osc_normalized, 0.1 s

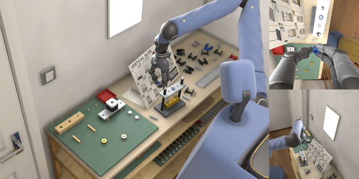R 582 -221 1111, -5 1 -100, -100 0 5, 7, tips 0 -14 177, 15 15 178, -15 16 178. Base. Camera -219 916 2334, 47 -56 -68, -73 -69 6

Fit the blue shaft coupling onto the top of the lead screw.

[-0.030, -0.147, -0.011, 0.002, 0.000, -0.029, 1.00, 0.000, 0.000, 0.000, 0.000, 0.000, 0.000, 0.000, 0.000, 0.000, 0.000, 0.000, 0.000]
